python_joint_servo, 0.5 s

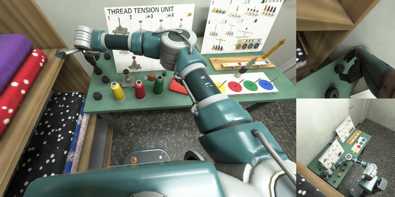R joints 90 -5 -94 68 -118 61 -128, 595 248 54, 1 0 -100, 87 50 0, 46, tips 15 16 124, 24 77 125, 6 78 126, -10 40 66, -21 39 59. Torso joints 555. Base. Head -5 60. Camera 120 -6 479, 49 -4 -87, -9 -100 0
arm.servo_j([1.562, -0.086, -1.639, 1.196, -2.060, 1.064, -2.234])
arm.gripper.move(0.046)
arm.move_thumb(0.015, 0.016, 0.124)
arm.move_index(0.024, 0.077, 0.125)
arm.move_middle(0.006, 0.078, 0.126)
arm.move_ring(-0.010, 0.040, 0.066)
arm.move_little(-0.021, 0.039, 0.059)
torso.move(0.555)
base.move(0.000, 0.000, 0.000)
head.move(-0.087, 1.049)

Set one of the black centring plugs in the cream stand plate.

arm.servo_j([1.516, -0.089, -1.648, 1.184, -2.104, 1.042, -2.227])
arm.gripper.move(0.033)
arm.move_thumb(0.015, 0.022, 0.124)
arm.move_index(0.024, 0.071, 0.125)
arm.move_middle(0.006, 0.071, 0.125)
arm.move_ring(-0.010, 0.041, 0.065)
arm.move_little(-0.022, 0.039, 0.059)
torso.move(0.551)
head.move(-0.086, 1.047)
